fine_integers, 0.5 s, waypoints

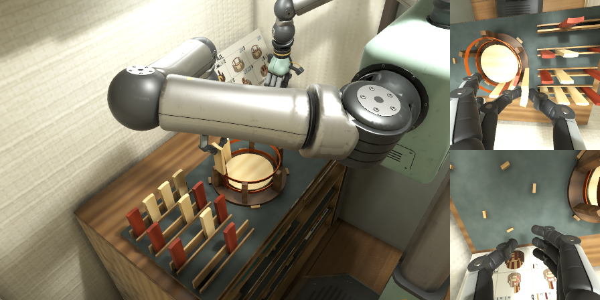R 562 -261 199, 0 0 -100, 3 100 0, 24, tips 0 -22 145, 23 20 146, 0 20 146, -23 20 146. L 477 172 267, -1 -11 -99, 8 99 -11, 5, tips 0 13 144, 23 -78 145, 0 -10 146, -23 -80 144. Base. Camera -62 683 951, 51 -52 -68, -74 -67 -5
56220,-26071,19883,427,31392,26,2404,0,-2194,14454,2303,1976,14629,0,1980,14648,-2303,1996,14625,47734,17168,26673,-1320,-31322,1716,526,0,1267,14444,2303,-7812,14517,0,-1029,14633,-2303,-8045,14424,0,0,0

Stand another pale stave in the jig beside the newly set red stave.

56241,-26085,19904,431,31392,37,2420,0,-2208,14450,2303,1986,14624,0,2018,14642,-2303,2006,14619,47012,13850,26226,734,-31417,1823,0,0,84,13916,2303,-7796,14528,0,835,13721,-2303,-7851,14523,-2,0,-2
